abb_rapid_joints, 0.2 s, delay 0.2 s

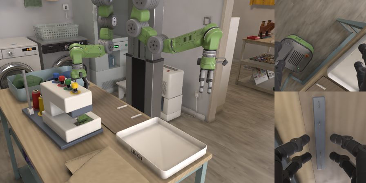R joints -20 -20 23 99 135 127 -14, 357 -94 841, 0 0 -100, -98 19 0, 34, tips 18 -25 146, 18 25 146, -18 25 146, -18 -25 146. L joints 95 -21 74 60 118 150 -124, 46 587 998, 0 0 -100, 84 55 0, 126, tips 18 74 147, 18 -74 147, -18 -74 147, -18 74 147. Torso joints 803. Base. Camera 1044 1136 1422, -64 -66 -39, -72 69 1
T_ROB_R: MoveAbsJ [-20.3,-19.8,22.8,98.9,134.9,127.1,-14.0], vmax, fine, tool0;
T_ROB_R: g_MoveTo 33.8;
T_ROB_R: Set_thumb [18.2,-24.8,146.4];
T_ROB_R: Set_index [18.4,24.9,146.2];
T_ROB_R: Set_middle [-18.4,24.8,146.3];
T_ROB_R: Set_ring [-18.4,-24.7,146.3];
T_ROB_L: MoveAbsJ [95.0,-21.1,74.5,60.2,118.1,150.2,-123.7], vmax, fine, tool0;
T_ROB_L: g_MoveTo 126.1;
T_ROB_L: Set_thumb [18.4,74.0,146.6];
T_ROB_L: Set_index [18.4,-74.1,146.5];
T_ROB_L: Set_middle [-18.4,-74.1,146.5];
T_ROB_L: Set_ring [-18.4,74.1,146.5];
Set_torso [802.7];
Set_base [0.0,0.0,0.0];

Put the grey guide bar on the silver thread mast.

T_ROB_R: MoveAbsJ [-20.1,-17.8,18.3,95.9,140.0,118.7,-8.9], vmax, fine, tool0;
T_ROB_R: g_MoveTo 34.1;
T_ROB_R: Set_thumb [18.2,-25.0,146.4];
T_ROB_R: Set_index [18.4,25.6,146.2];
T_ROB_R: Set_middle [-18.4,25.5,146.3];
T_ROB_R: Set_ring [-18.4,-25.0,146.4];
Set_base [0.0,-0.1,0.0];
